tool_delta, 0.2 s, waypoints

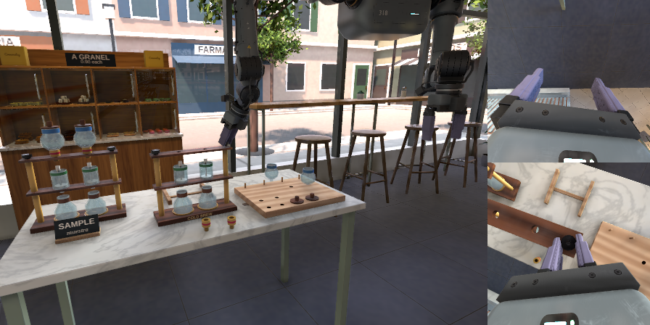R -72 189 1068, -41 87 28, 56 0 83, 28. L 601 149 865, 0 100 0, 98 0 21, 94. Base. Camera 1181, 0 25 97, 100 2 0

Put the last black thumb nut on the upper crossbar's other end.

R500500500500500500510 L500500500 B500500500
